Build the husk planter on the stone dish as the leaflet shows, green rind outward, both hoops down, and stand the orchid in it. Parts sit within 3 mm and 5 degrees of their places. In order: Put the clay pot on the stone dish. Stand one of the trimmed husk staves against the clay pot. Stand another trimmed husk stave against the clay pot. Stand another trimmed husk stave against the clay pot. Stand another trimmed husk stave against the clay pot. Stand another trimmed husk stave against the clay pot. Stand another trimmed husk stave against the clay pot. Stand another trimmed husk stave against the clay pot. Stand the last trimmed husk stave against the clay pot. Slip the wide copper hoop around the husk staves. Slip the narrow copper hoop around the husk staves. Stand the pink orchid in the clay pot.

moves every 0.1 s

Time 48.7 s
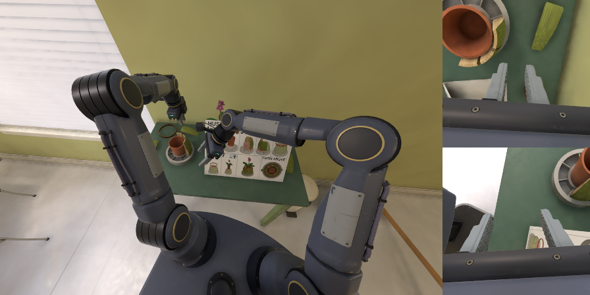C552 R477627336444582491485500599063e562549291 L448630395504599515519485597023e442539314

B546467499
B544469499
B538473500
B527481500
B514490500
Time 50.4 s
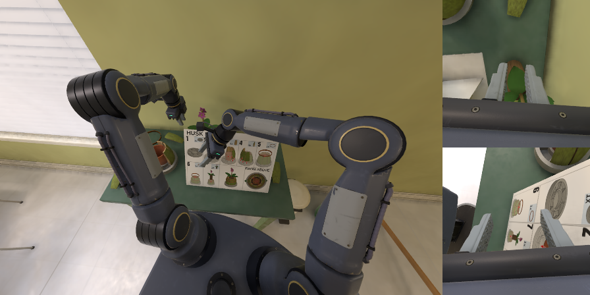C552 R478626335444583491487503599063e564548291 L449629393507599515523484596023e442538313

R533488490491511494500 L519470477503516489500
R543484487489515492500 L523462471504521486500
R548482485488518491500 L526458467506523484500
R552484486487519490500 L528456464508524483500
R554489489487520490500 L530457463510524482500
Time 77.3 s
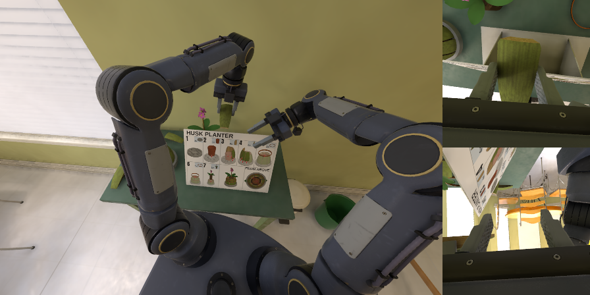C552 R527601341419557487516500401063e572538275 L503594369487599505598513488048e463532304

B495517500
L497499499 B492530500
B489542500
B486551499
B484558499
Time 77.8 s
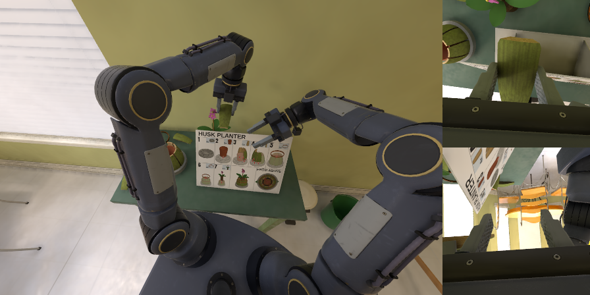C552 R526601340419557487516500401063e572538275 L503594369487599505598513488048e462532304

B482563499
B482565500
B482565500
B483561500
B485554500
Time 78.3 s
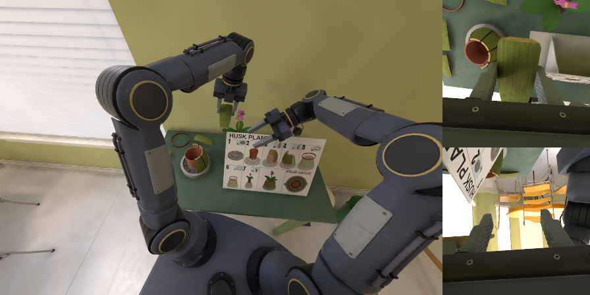C552 R527601341419557487516500401063e573538275 L503594369488599505598513488048e464532304

B486548499
B490536500
B493525500
B497512500
hold
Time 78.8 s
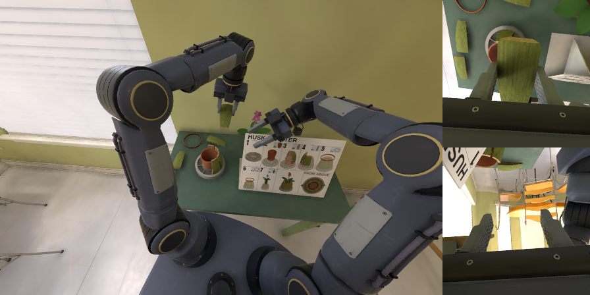C552 R527602341419557487516500401063e573538275 L504594369487599505598513488048e464532304

hold
hold
hold
hold
hold
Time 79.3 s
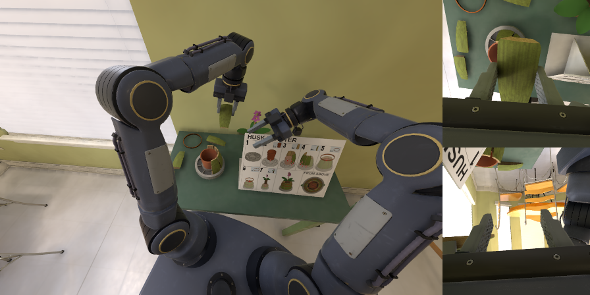C552 R527601341419557487516500401063e572538275 L503594369487599505598513488048e463532304

hold
R502496503503500500500 L501501496499498499500
R504492509507501499469 L502503493497495498500
R508486519513501498500 L503506487494491495500
R511481526519502497500 L505509482491487493500
R517478527525502495500 L507512476487482492500
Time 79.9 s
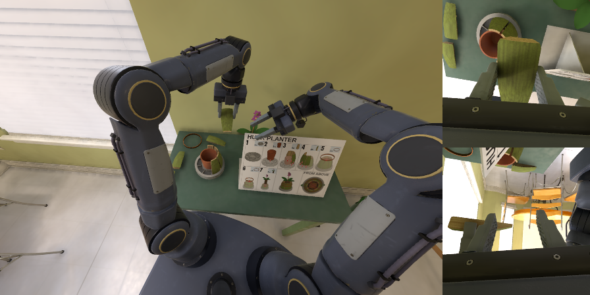C552 R530596348420561498515517403045e573537274 L505597365493600496600507500048e461532304

R520480520529503494500 L509515473485479493500
R519486505531503493500 L510516470483477493500
R512494487530503493500 L509515470482478494500
R501501471530503493500 L509514470481478495500
R492505460530503492500 L509514472481479496500
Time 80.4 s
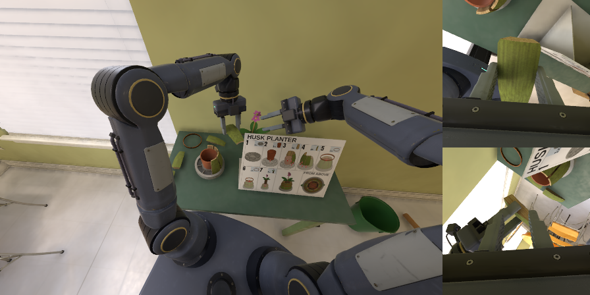C552 R537591348429561535515562423032e577530253 L509605351511594468593502537048e460532306

R486507454530503491500 L508512475482482497500
R485507454529503490500 L506510479485486498500
R486508458525503490500 L504507485489490499500
R488507463522503491500 L503504491493494500500
R492505473515502494500 L501501496497497500500
